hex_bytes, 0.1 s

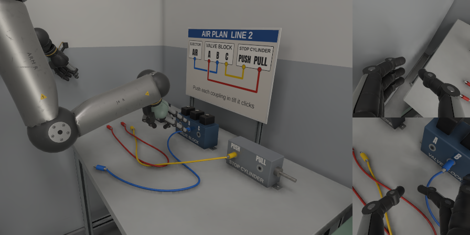R -58 346 860, 10 83 55, 99 -2 -16, 24, tips 0 -22 145, 23 99 133, 0 20 147, -23 102 129. L -508 218 1184, 25 77 59, 92 1 -39, 24, tips 0 22 145, 23 -20 147, 0 -20 147, -23 -20 147. Base. Camera 431, 1 34 94, 100 -2 0

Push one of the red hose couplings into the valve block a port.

8B271A87488980C740CE0800800800800800800800800800800800800800800800800800800CD6800800800800800800800800800800800800800800800
